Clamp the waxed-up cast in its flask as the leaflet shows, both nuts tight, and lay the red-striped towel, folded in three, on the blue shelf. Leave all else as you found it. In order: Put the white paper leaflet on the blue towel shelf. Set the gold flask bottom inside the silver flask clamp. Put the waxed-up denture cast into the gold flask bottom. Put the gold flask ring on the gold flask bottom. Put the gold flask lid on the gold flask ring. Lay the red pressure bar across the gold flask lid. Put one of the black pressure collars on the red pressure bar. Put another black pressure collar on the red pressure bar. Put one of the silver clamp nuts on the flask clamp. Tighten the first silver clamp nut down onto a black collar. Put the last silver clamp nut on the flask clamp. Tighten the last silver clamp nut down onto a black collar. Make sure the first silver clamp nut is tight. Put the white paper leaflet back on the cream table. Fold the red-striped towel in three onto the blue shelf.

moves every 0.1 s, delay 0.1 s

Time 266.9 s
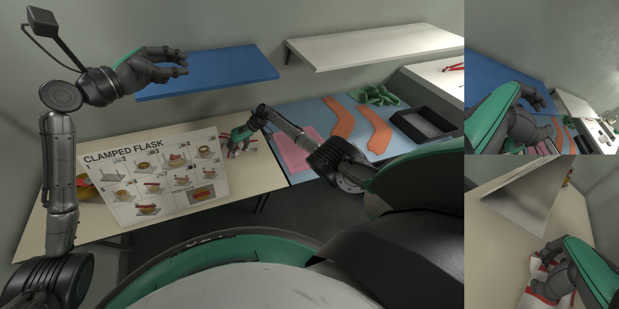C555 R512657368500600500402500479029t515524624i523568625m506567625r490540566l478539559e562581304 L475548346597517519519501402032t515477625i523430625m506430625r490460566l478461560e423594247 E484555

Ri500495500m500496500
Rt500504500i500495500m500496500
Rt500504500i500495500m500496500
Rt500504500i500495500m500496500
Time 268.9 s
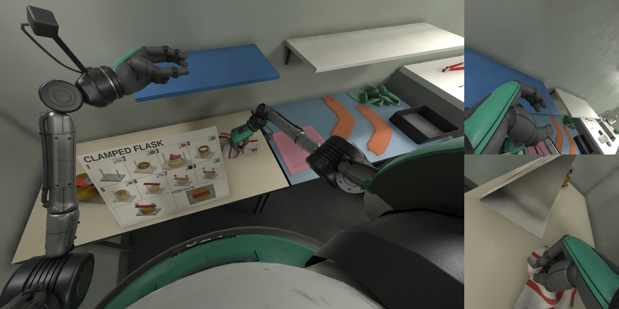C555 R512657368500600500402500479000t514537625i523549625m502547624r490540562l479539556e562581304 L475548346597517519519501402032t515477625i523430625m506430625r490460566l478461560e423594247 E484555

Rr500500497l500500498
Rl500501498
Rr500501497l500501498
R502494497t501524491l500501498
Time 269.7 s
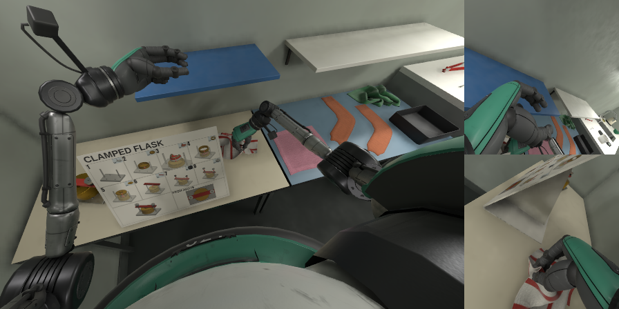C555 R514650364500600500402500479000t516537625i523550626m508549626r490541557l478541551e569583300 L475548346597517519519500402032t515477625i523430625m506430625r490460566l478461560e423594246 E484555

R504452485499505504500r499501499
R500449487498506505500
R498447489499507505500r500501499
R497446490499508505500
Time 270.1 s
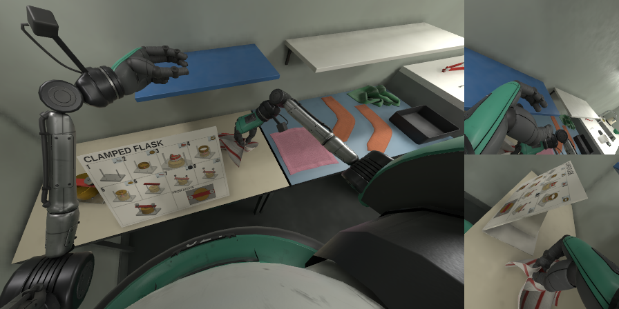C555 R515630358495600500401495487000t516537625i523550626m508549626r490542556l478541551e582583294 L475548346597517519519501402032t515477625i523430625m506430625r490460566l478461560e423594247 E484555

R497447491499508505500
R497448492499507505500
R497448493499506505500
R497450494499505505500
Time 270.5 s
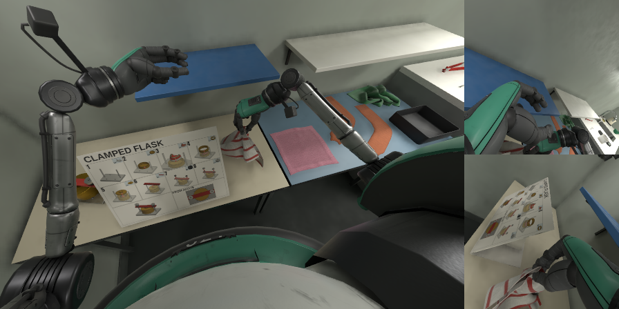C555 R514607354488599501401488498000t516537625i523550626m508549626r490543556l478541551e590580292 L475548346597517519519501402032t515477625i523430625m506430625r490460566l478461560e423594247 E484555

R497451495499505505500
R497452497500505505500
R497452498500504505500
R497453499500504505500
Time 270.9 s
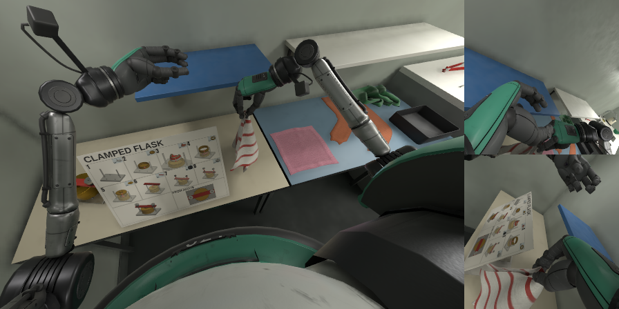C555 R512586353481598502402481505000t516537625i523550626m508549626r490543556l478541551e592577294 L475548346597517519519501402032t515477625i523430625m506430625r490460566l478461560e423594247 E484555

R497454499500503504500
R496454499501503504500
R496455499501503505500
R496454499500504505500
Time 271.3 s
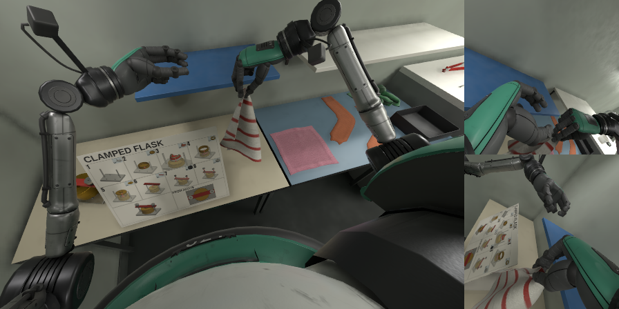C555 R510567352475597504404475510000t516537625i523550626m508549626r490543556l478541551e591573299 L475548346597517519519501402032t515477625i523430625m506430625r490460566l478461560e423594247 E484555

R497454500500504505500
R497455500500503505500
R497455499501503505500
R496454499501503504500
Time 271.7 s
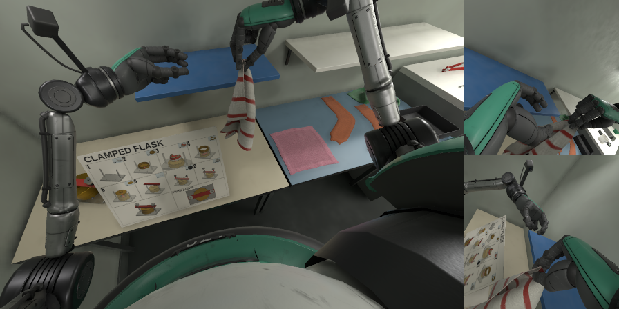C555 R508548352468595506407468515000t516537625i523550626m508549626r490543556l478541551e589567305 L475548346597517519519501402032t515477625i523430625m506430625r490460566l478461560e423594247 E484555

R496454499501503504500
R496455499500504505500
R497455499500504505500
R497460499501503504500
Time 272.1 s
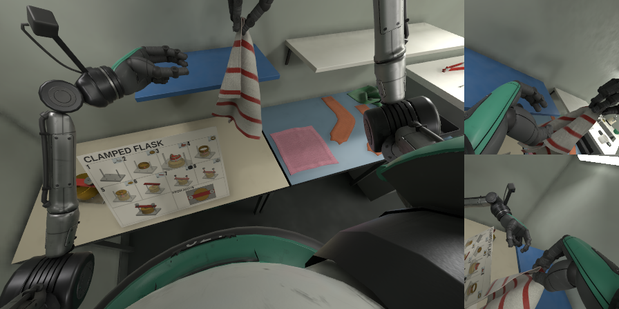C555 R507528352462592508410461519000t516537625i523550626m508549626r490543556l478541551e585560311 L475548346597517519520501402032t515477625i523430625m506430625r490460566l478461560e423594247 E484555

R498468499501502503500
R499480500
R499491500500501501500
hold
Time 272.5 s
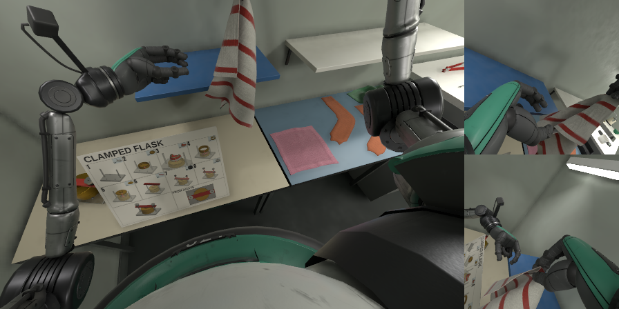C555 R506516352460591510412458521000t516537625i523550626m508549626r490543556l478541551e582552316 L475548346597517519519501402032t515477625i523430625m506430625r490460566l478461560e423594247 E484555

hold
hold
hold
R500496500e502496499 L500495500e498495500
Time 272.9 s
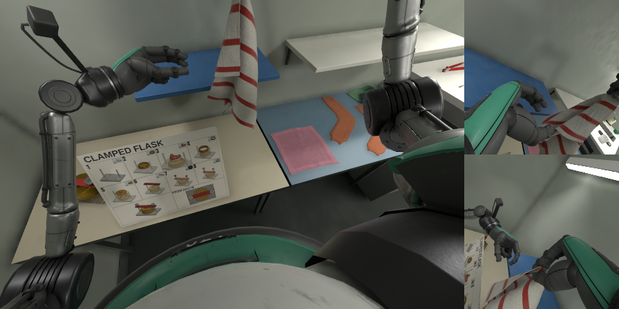C555 R506516352459591510412458522000t516537625i523550626m508549626r490543556l478541551e582552316 L475548346597517519519501402032t515477625i523430625m506430625r490460566l478461560e423594247 E484555

R501488500e503487498 L500487500e494486499
R501479499e503479498 L500479499e491476498
R500476499e502475498 L500476499e490472498
R499477500e502476498 L500478499e491473498
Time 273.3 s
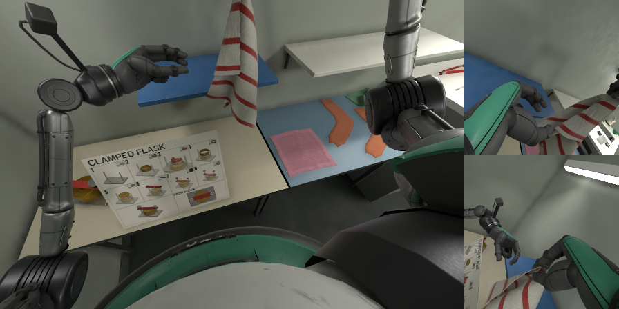C555 R506516353459591510412458522000t516537625i523550626m508549626r490543556l478541551e582553316 L475547347597517519519501402032t515477625i523430625m506430625r490460566l478461560e421594247 E484555

R500482500e502481498 L499483500e493476496
R500490500e502489498 L500491500e494484497
Le495493498
hold
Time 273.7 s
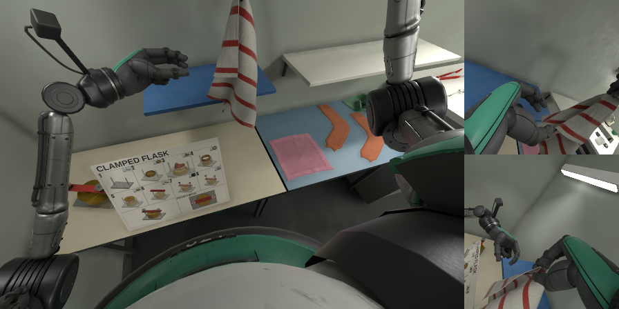C555 R505517353459591510412458522000t516537625i523550626m508549626r490543556l478541551e583552316 L474548347597518519519501402032t515477625i523430625m506430625r490460566l478461560e418591247 E484555

hold
hold
R500499500 L500498500
E500498
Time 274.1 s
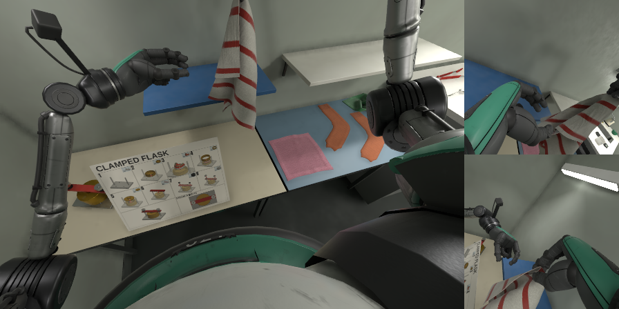C555 R505517353459591510412458522000t516537625i523550626m508549626r490543556l478541551e583552316 L474548347597517519520500402032t515477625i523430625m506430625r490460566l478461560e417591246 E484555

E499483
E499455
E498425
E498408
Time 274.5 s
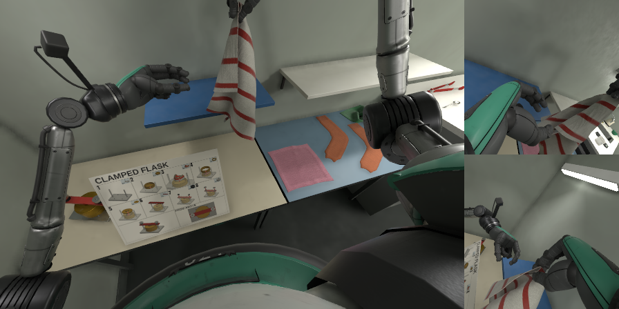C551 R505518352459591510412458522000t516537625i523550626m508549626r490543556l478541551e583553315 L474549346597517520520501402032t515477625i523430625m506430625r490460566l478461560e417592246 E484551

E498414
E499440
hold
hold
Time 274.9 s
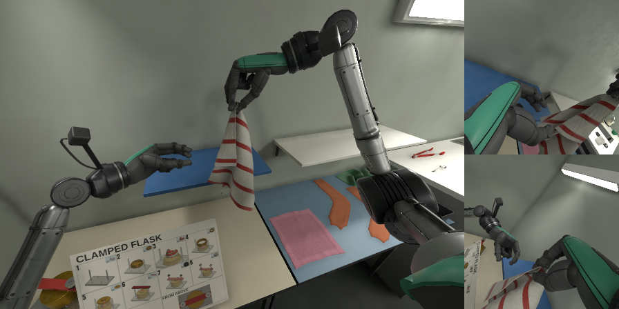C530 R504525348459591510412458521000t516537625i523550626m508549626r490543556l478541551e582560312 L473556342596517520520501402032t515477625i523430625m506430625r490460566l478461560e417599241 E483530

hold
hold
hold
hold
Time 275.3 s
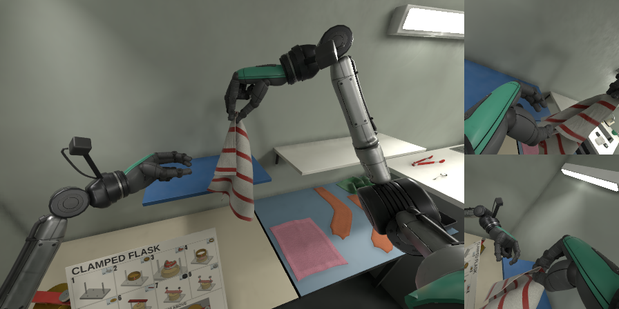C529 R504525348459591510412458521000t516537625i523550626m508549626r490543556l478541551e582560311 L473556342596517520520501402032t515477625i523430625m506430625r490460566l478461560e417600241 E483528

hold
hold
hold
hold
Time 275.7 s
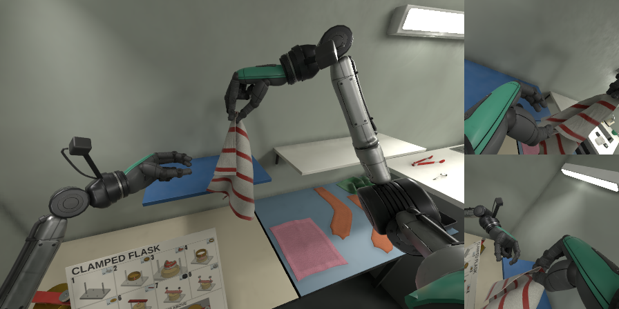C528 R504525348459591510412458521000t516537625i523550626m508549626r490543556l478541551e582560312 L473556342596517520520501402032t515477625i523430625m506430625r490460566l478461560e417600241 E483528

hold
hold
hold
hold
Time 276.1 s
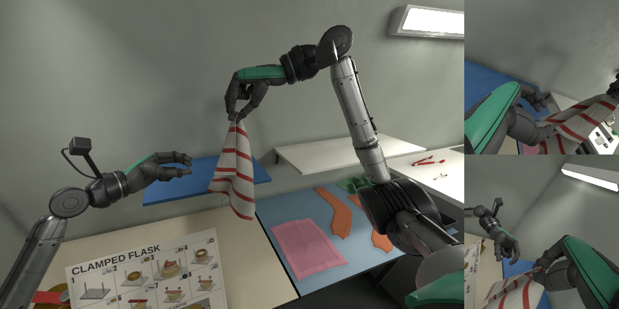C528 R504525348459591510412458521000t516537625i523550626m508549626r490543556l478541551e582560311 L473556342596517520520501402032t515477625i523430625m506430625r490460566l478461560e417600241 E483528

hold
hold
hold
hold
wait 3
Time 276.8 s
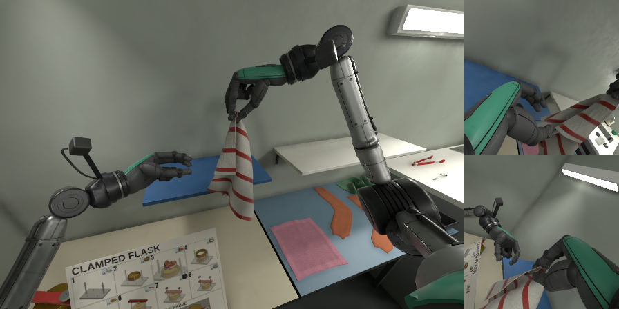C528 R504525348459591510412458521000t516537625i523550626m508549626r490543556l478541551e582560312 L473556342596517520520501402032t515477625i523430625m506430625r490460566l478461560e417600241 E483528

hold
hold
hold
hold
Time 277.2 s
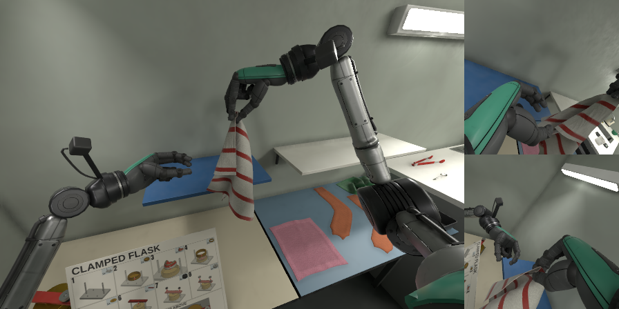C528 R504525348459591510412458521000t516537625i523550626m508549626r490543556l478541551e582560312 L473556342596517520520501402032t515477625i523430625m506430625r490460566l478461560e417600241 E483528

hold
hold
hold
hold
R500499499500506501500 L503501496504500509500t500502499i500498500m500498500
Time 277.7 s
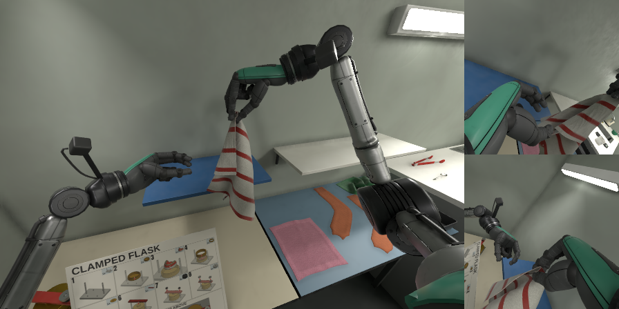C528 R504525348459591510412458521000t516537625i523550626m508549626r490543556l478541551e582560312 L473556342596517520520501402032t515477625i523430625m506430625r490460566l478461560e417600241 E483528

R500499499500512501500 L507502492510500519500
R500499498500516500500 L511503488515500530500t500502500
R500499498500517500500 L514504485518501537500
R499499498500517500500 L516504484520501540500
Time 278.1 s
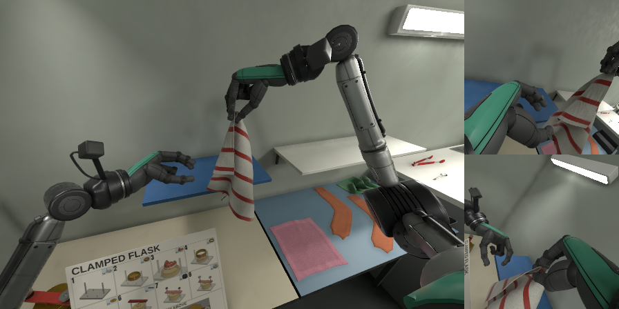C528 R504525348461591517417458536000t516537625i523550626m508549626r490543556l478541551e585560310 L476559339586544525516522404036t515479624i523428625m506428625r490460566l478461560e413597241 E483528

R499500499500515500500 L517505484520501540500
R500500500500509500500 L517506484520501540500
L517508484521501540500
L518508484521501540500
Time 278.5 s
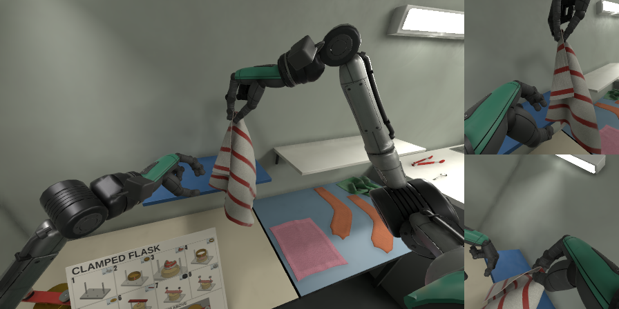C528 R504525348464591523425457550000t516537625i523550626m508549626r490543556l478541551e587559310 L482562332550575542492553415036t515479625i523428625m506428625r490460566l478461560e407592244 E483528

L518508484520500540500
L517508486520501540500
L515507488521502540500
L514506491521503540500
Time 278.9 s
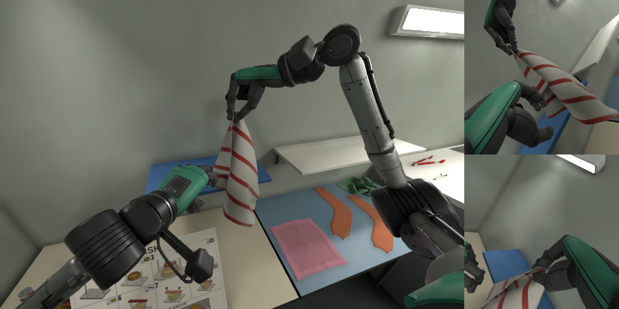C528 R504525348464591523425458550000t516537625i523550626m508549626r490543556l478541551e587559310 L487566327505575566456561434036t515479625i523428625m506428625r490460566l478461560e406588249 E483528

L514506493521503539500
L514505495521502539500
L514505496522502539500
L515505498523502539500
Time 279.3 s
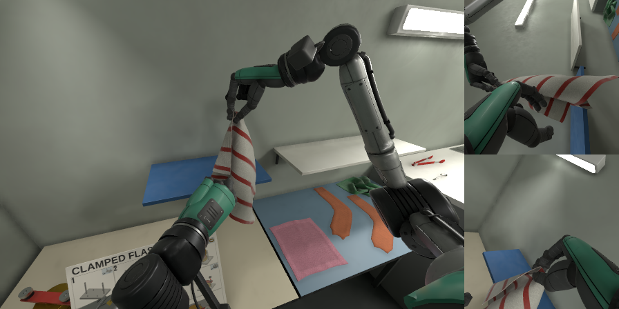C528 R504525348464591523425458550000t516537625i523550626m508549626r490543556l478541551e587559310 L492567325471543585423542453036t515479625i523428625m506428625r490460566l478461560e408584255 E483528

L516505499523502538500e505489515
L516505500524501538500e506488516
L516505501525500537500e506488515
L516505502525501537500e505487514
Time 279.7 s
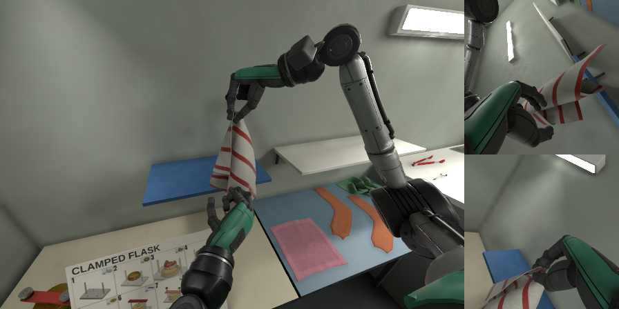C528 R504525348464591523425458550000t516537625i523550626m508549626r490543556l478541551e587559310 L498568325463491592407507463036t515479625i523428625m506428625r490460566l478461560e410580262 E483528

L515505503524501536500e503485513
L512504503520501530500e502487511
L509502502515500522500e501490508
L505501501508500512500
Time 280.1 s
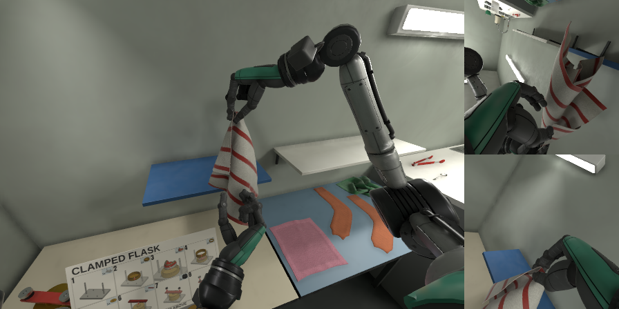C528 R504525348464591523425457550000t516537625i523550626m508549626r490543556l478541551e587559309 L505568325478447582411475461036t515479625i523428625m506428625r490460566l478461560e412575267 E483528

hold
hold
hold
hold
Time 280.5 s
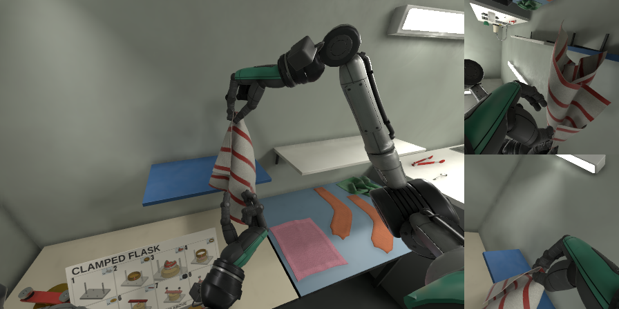C528 R504525348464591523425457550000t516537625i523550626m508549626r490543556l478541551e587559309 L506568326482442580413471460036t515479625i523428625m506428625r490460566l478461560e412573268 E483528

hold
hold
hold
hold
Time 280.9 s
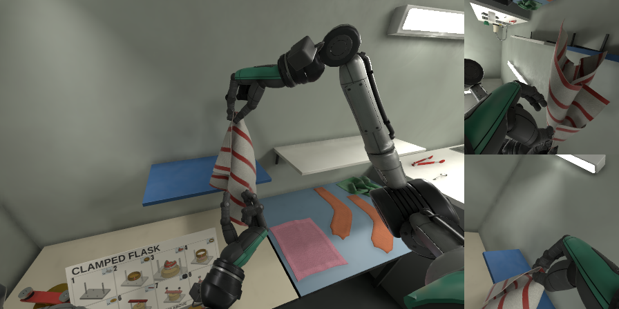C528 R504525348464591523425458550000t516537625i523550626m508549626r490543556l478541551e587559309 L506568326482443580413471460036t515479625i523428625m506428625r490460566l478461560e412573268 E483528

hold
hold
hold
hold
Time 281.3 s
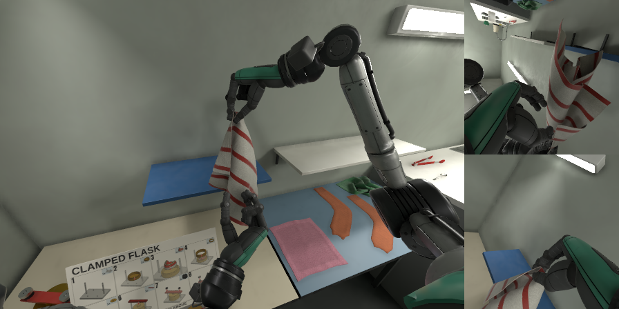C528 R504525348464591523425458550000t516537625i523550626m508549626r490543556l478541551e587559309 L506568326482443580413471460036t515479625i523428625m506428625r490460566l478461560e412574268 E483528

hold
hold
hold
hold
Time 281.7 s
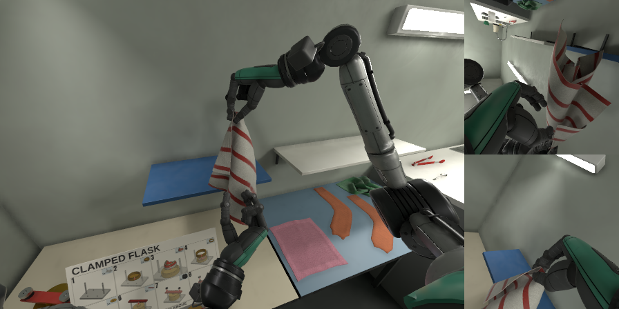C528 R504525348464591523425458550000t516537625i523550626m508549626r490543556l478541551e587559309 L506568326482443580413471460036t515479625i523428625m506428625r490460566l478461560e412574268 E483528

hold
hold
hold
L498493503494491504500t500498500
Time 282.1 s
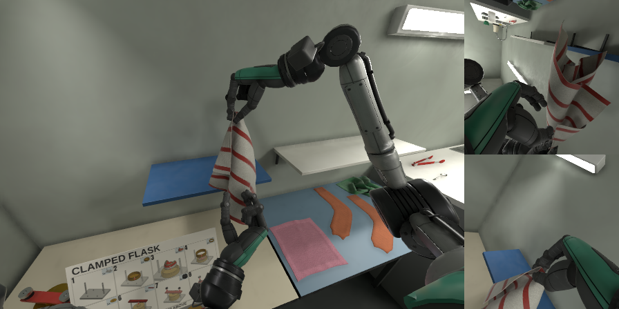C528 R504525348464591523425458550000t516537625i523550626m508549626r490543556l478541551e587559309 L506568326482443580413471460036t515479625i523428625m506428625r490460566l478461560e412574268 E483528

L497486507489482507500t500491498i500503499m500503499r500500499l501500499
L495481511485477509500t500497500i500502500m500502500r499500500l501500500
L492479514485477509500t500494499i500503500m500502500r500500499e530496518
L489480515490485506500t501488497i500506499m500505499r500500497l500500498
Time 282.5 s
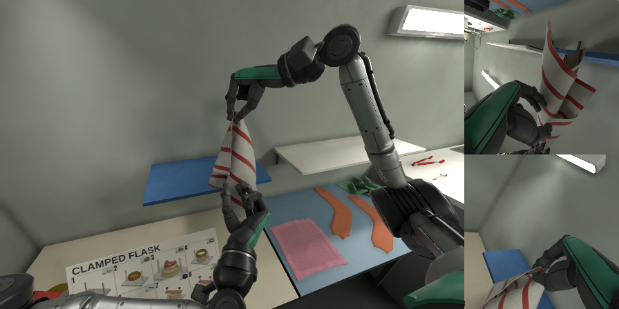C528 R504525348464591523425458550000t516537625i523550626m508549626r490543556l478541551e587559310 L503562329467453582429456445029t515474624i523430625m506430625r490460566l479461559e419575272 E483528

L487483515t500499500i501500500m500500501r500500501l500500501
L485485514499499500500t500506501r500500501l500500501
L486487512i500497501m500498501
L492492507
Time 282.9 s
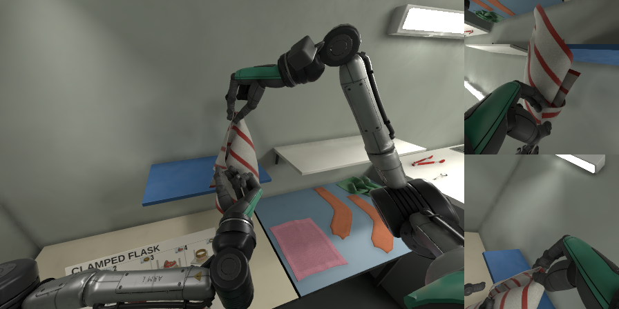C529 R504525348464591523425457550000t516537625i523550626m508549626r490543556l478541551e587559309 L498555335461457581436449442027t515473624i524431625m506431626r490460566l479461560e422571275 E483528

hold
hold
hold
hold
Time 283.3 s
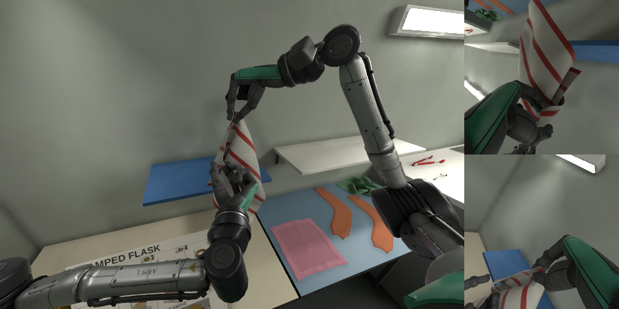C528 R504525348464591523425457550000t516537625i523550626m508549626r490543556l478541551e587559309 L496554337461457581436450442030t515476624i524430625m506431625r490460566l479461560e420570275 E483528

hold
Lt500498500i500502500m500502500
Lt500495500i500505500m500505500
Li500505500m500505500
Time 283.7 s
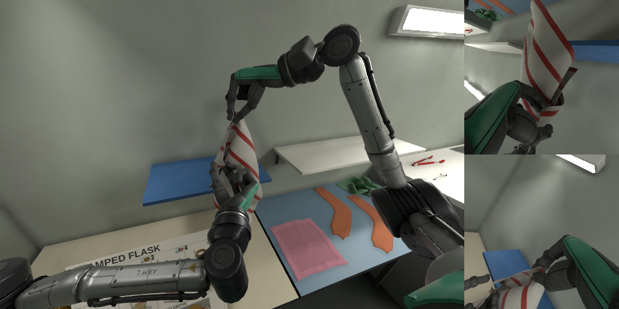C528 R504525348464591523425458550000t516537625i523550626m508549626r490543556l478541551e588559309 L497554337461457581436450442029t515475624i524431625m506432625r490460566l479461560e420570275 E483528

Lt500496500i500505500m500505500
Lt500496500i500505500m500505500
Li500505500m500505500
Lt500496500i500505500m500505500
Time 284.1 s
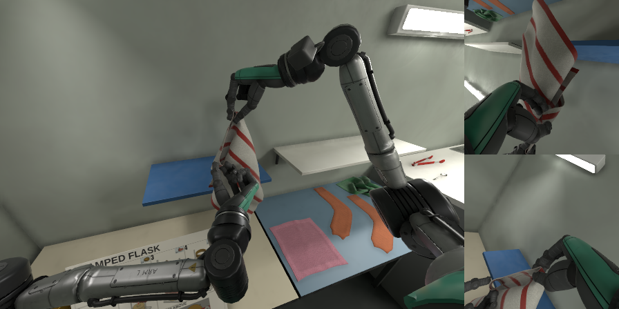C528 R504525348464591523425457550000t516537625i523550626m508549626r490543556l478541551e587559309 L497554337461457581436450442017t515470624i524438626m506438625r490460566l479461560e420570275 E483528

Lt500496500i500505500m500505500
Lt500496500i500506500m500505500
Lt499496500i500506500m500505500
Lt499496500i500506500m500506500
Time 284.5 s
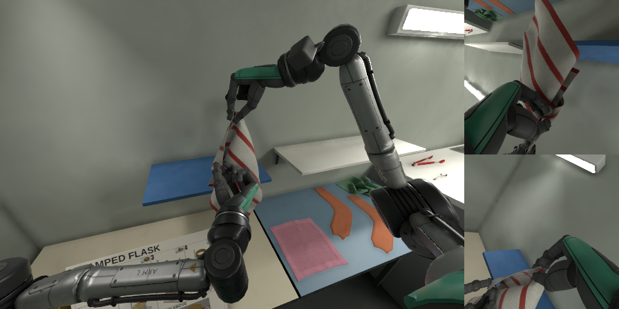C528 R504525348464591523425458550000t516537625i523550626m508549626r490543556l478541551e587559309 L497554337461457581436450442006t516465624i524444626m506444626r490460566l479461560e420570275 E483528

Lt500496500i500506499m500506500
Lt500495500i500506499m500506500
Lt500494500i500505499m500506499
Lt500497499i499502499m500503498
